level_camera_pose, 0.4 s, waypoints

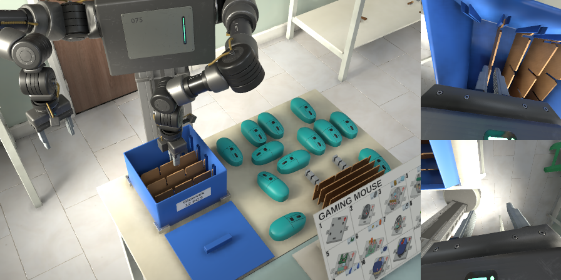R -454 974 925, 0 100 0, -74 0 -67, 68. L -142 1172 1004, 0 100 1, 52 1 -86, 13. Base. Camera 2078, -2 73 68, 100 2 0
R387743481500600500426500433068 L465793501500600501552501414013 B500500500

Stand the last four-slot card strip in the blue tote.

R386743481 L466770501500600501552501414013
